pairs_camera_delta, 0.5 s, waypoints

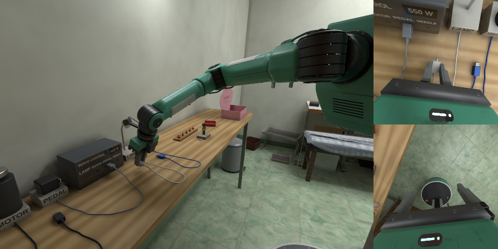R 550 -223 1058, 0 95 30, 97 -7 24, 110. L -190 148 742, -30 84 46, 54 -25 80, 19. Base. Camera 1216, 0 -95 -30

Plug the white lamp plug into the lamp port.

R: position x=-1 y=+0 z=-1 | L: position x=-76 y=-5 z=-93 rotation rx=-0.1 ry=-2.0 rz=-1.0 grip=-19 | base forward=+0 left=+0 turn_left=+0.0
